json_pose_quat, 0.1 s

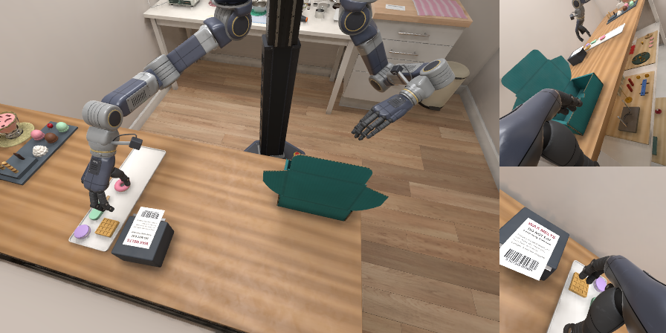R 588 -584 105, 0 0 -100, 92 -40 0, 71, tips 14 4 125, 24 90 126, 6 90 126, -10 40 66, -22 39 60. L 417 219 135, 10 -26 -96, -35 89 -27, 96, tips 15 12 123, 21 -106 124, 4 -106 125, -13 -107 122, -28 -104 102. Base. Camera 959 -209 712, -59 3 -81, 7 100 -1
{"right": {"position": [0.588, -0.584, 0.105], "rotation": [0.001, -0.837, -0.547, 0.001], "gripper": 0.071, "thumb": [0.014, 0.004, 0.125], "index": [0.024, 0.090, 0.126], "middle": [0.006, 0.090, 0.126], "ring": [-0.010, 0.040, 0.066], "little": [-0.022, 0.039, 0.060]}, "left": {"position": [0.417, 0.219, 0.135], "rotation": [0.026, -0.185, 0.973, -0.136], "gripper": 0.096, "thumb": [0.015, 0.012, 0.123], "index": [0.021, -0.106, 0.124], "middle": [0.004, -0.106, 0.125], "ring": [-0.013, -0.107, 0.122], "little": [-0.028, -0.104, 0.102]}, "base": [0.000, 0.000, 0.000]}

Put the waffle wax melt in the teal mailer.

{"right": {"position": [0.588, -0.585, 0.104], "rotation": [0.002, -0.837, -0.547, 0.000], "thumb": [0.015, 0.003, 0.125], "index": [0.024, 0.089, 0.126], "little": [-0.021, 0.039, 0.060]}, "left": {"position": [0.418, 0.219, 0.135]}, "base": [-0.005, -0.054, 0.038]}
